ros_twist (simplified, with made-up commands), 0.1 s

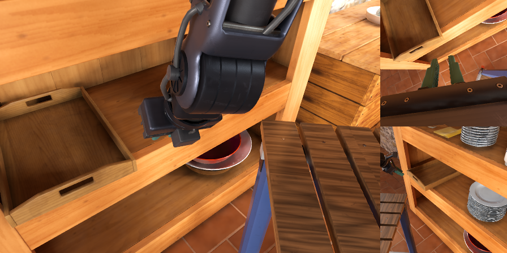R 230 462 254, 48 39 -79, 50 -86 -13, 21. Camera -137 373 567, 77 9 -63, 12 -99 1

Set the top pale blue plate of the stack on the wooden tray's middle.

twist: {linear: {x: 0.186, y: -0.107, z: -0.047}, angular: {x: -0.28, y: 0.49, z: -0.48}}
gripper: {position: 0.021}
